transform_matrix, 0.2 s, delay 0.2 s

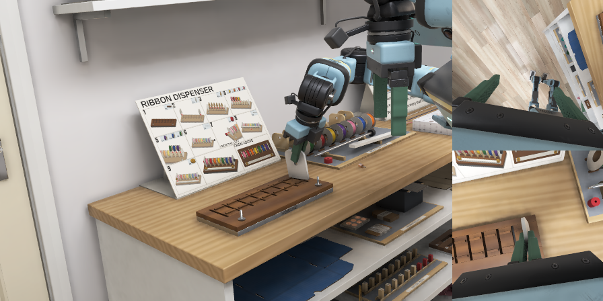R 511 -280 91, 24 -34 -91, -70 -71 8, 5. L 393 284 319, 0 0 -100, 0 -100 0, 110. Base. Camera 581 1113 523, 8 -96 -28, -99 -6 -8
right matrix: 0.673 -0.698 0.244 0.511 -0.614 -0.712 -0.341 -0.280 0.412 0.079 -0.908 0.091; gripper: 0.005
left matrix: 1.000 0.000 0.000 0.393 0.000 -1.000 0.000 0.284 0.000 0.000 -1.000 0.319; gripper: 0.110
base: 0.000 0.000 0.000

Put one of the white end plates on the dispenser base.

right matrix: 0.663 -0.699 0.268 0.514 -0.612 -0.712 -0.344 -0.280 0.431 0.064 -0.900 0.089; gripper: 0.000
